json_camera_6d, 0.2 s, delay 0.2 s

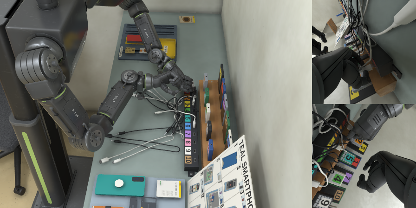R 98 -53 1422, 79 52 -32, 61 -67 43, 5, tips 15 27 91, 15 52 92, 5 36 62, -9 34 55, -18 33 50. L 160 -72 1560, 93 30 22, 6 -70 71, 4, tips 14 -26 91, 15 -49 93, 5 -38 55, -8 -35 49, -18 -35 44. Base. Camera 1109, 0 -71 -71
{"right": {"position": [0.098, -0.053, 1.422], "rotation": [-0.008, 0.534, 0.846, 0.611, -0.667, 0.427], "gripper": 0.005, "thumb": [0.015, 0.027, 0.091], "index": [0.015, 0.052, 0.092], "middle": [0.005, 0.036, 0.062], "ring": [-0.009, 0.034, 0.055], "little": [-0.018, 0.033, 0.050]}, "left": {"position": [0.160, -0.072, 1.560], "rotation": [-0.361, 0.647, 0.672, 0.059, -0.703, 0.708], "gripper": 0.004, "thumb": [0.014, -0.026, 0.091], "index": [0.015, -0.049, 0.093], "middle": [0.005, -0.038, 0.055], "ring": [-0.008, -0.035, 0.049], "little": [-0.018, -0.035, 0.044]}, "base": [0.000, 0.000, 0.000]}

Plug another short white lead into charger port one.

{"right": {"position": [0.098, -0.053, 1.422], "rotation": [-0.009, 0.534, 0.846, 0.611, -0.667, 0.427], "gripper": 0.005, "thumb": [0.015, 0.027, 0.090], "index": [0.015, 0.052, 0.092], "middle": [0.005, 0.036, 0.062], "ring": [-0.009, 0.034, 0.055], "little": [-0.018, 0.033, 0.051]}, "left": {"position": [0.160, -0.070, 1.562], "rotation": [-0.363, 0.647, 0.671, 0.046, -0.707, 0.706], "gripper": 0.000, "thumb": [0.015, -0.033, 0.088], "index": [0.016, -0.043, 0.089], "middle": [0.005, -0.038, 0.055], "ring": [-0.008, -0.035, 0.048], "little": [-0.018, -0.035, 0.044]}, "base": [0.000, 0.000, 0.000]}
